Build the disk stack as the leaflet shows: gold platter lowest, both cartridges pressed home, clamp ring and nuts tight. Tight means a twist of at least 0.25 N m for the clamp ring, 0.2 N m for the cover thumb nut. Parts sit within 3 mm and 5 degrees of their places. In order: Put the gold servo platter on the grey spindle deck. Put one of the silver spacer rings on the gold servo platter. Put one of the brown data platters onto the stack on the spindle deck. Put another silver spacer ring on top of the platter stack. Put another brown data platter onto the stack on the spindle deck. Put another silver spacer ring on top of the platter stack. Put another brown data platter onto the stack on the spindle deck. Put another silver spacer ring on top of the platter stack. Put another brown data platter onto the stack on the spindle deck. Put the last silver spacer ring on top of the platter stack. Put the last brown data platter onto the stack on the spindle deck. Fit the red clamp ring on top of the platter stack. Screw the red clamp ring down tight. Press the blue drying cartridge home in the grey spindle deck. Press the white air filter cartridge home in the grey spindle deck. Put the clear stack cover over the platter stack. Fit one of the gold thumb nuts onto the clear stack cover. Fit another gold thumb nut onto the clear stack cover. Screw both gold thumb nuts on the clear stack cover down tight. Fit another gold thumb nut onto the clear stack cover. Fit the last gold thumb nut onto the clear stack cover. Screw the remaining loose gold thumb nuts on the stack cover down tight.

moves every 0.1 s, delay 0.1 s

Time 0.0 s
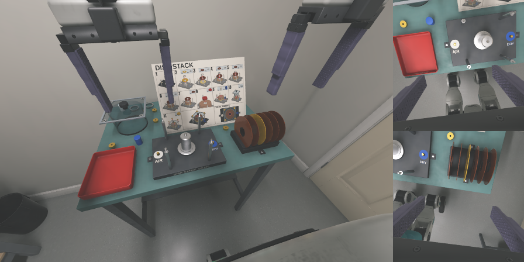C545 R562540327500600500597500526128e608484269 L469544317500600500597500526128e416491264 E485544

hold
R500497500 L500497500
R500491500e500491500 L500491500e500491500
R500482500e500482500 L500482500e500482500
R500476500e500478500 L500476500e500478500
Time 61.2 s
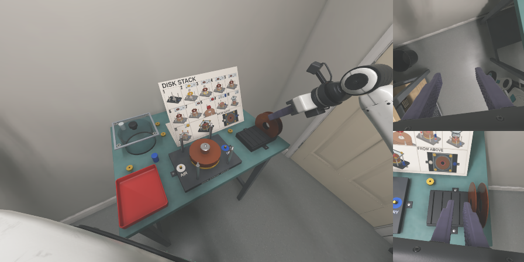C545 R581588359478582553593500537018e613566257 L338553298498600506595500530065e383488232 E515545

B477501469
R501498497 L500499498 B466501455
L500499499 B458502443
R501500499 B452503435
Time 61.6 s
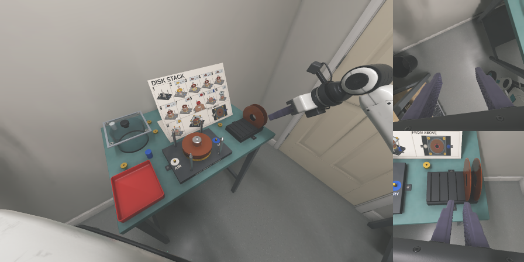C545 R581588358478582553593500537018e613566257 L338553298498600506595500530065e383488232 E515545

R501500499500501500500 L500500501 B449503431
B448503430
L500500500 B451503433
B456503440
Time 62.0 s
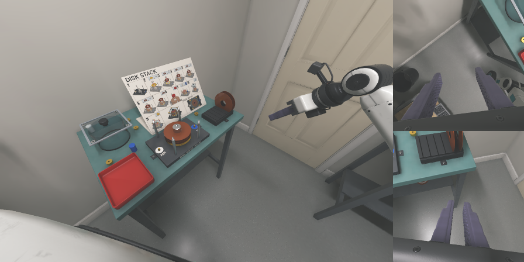C545 R581588358479582554593500537018e613566257 L338553298498600506595500530065e383488233 E515545

B464502450
B473501463
R499501502 L499500500 B484501478
B495500492
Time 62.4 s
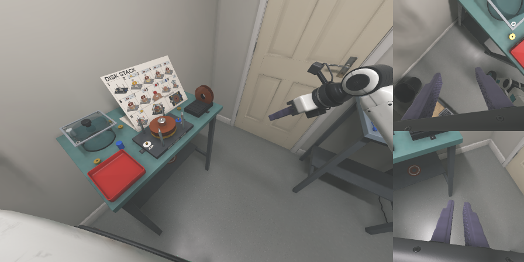C545 R581588358479582554593500537018e613566259 L338553298498600506595500530065e383488233 E515545

R498501503500499499500 L499501500 B506500498
B514500498
B522500496
B529500494
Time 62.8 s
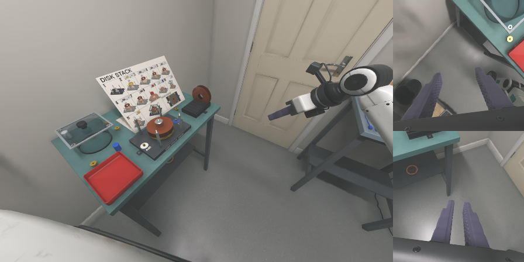C545 R581588359479582554593499537018e613566258 L338553298498600507595500530065e383488232 E515545

B537500491
B543499490
B550499489
B555499487
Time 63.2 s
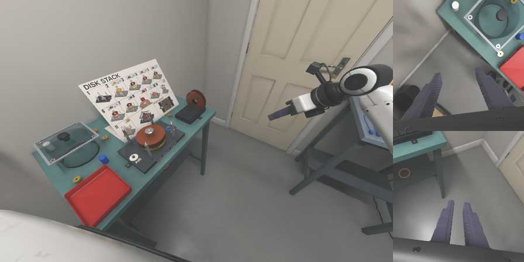C545 R581588359479582554593499537018e613566258 L338553298498600507595500530065e383488232 E515545

B560499486
B564499486
B567499485
B568499484
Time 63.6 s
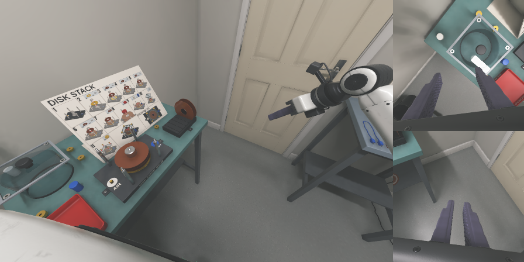C545 R581588359479582554593500537018e613566258 L338553298498600506595500530065e383488232 E515545

B570499484
B570499485
B569499485
B567499485
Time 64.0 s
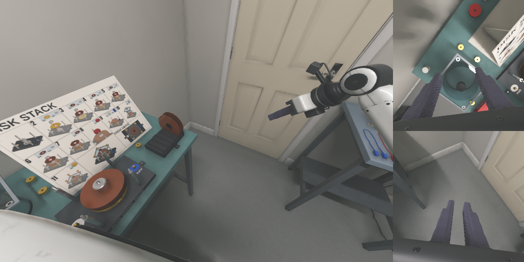C545 R581588359479582553593500537018e613566257 L338553298498600506595500530065e383488232 E515545

R500500499 B565499485
B561500486
B556500487
B551499488
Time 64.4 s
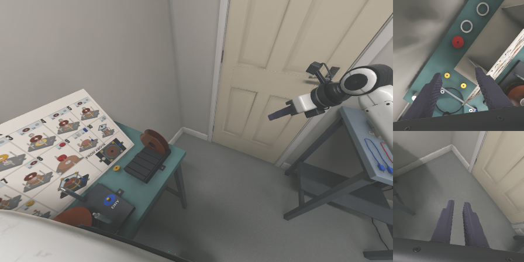C545 R581588358479582553593500537018e613566257 L338553298498600506595500530065e383488232 E515545

B545499490
B538500492
B531500493
B524500494
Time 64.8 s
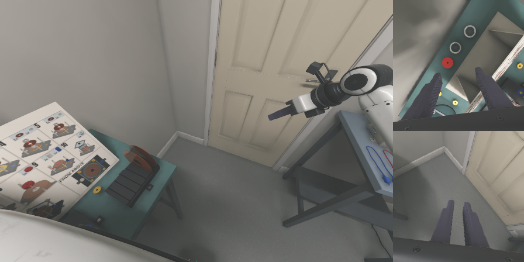C545 R581588358479582553593500537018e612566256 L338553298498600506595500530065e382488230 E515545

B516500496
B507500499
hold
hold
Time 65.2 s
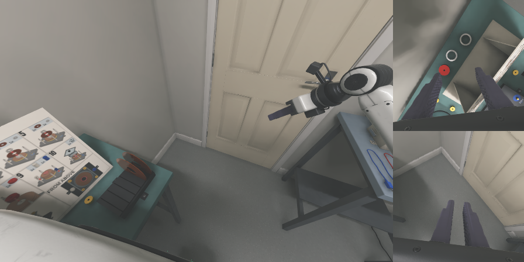C545 R581588359479582553593500537018e613566257 L338553298498600506595500530065e383488232 E515545

hold
hold
hold
hold
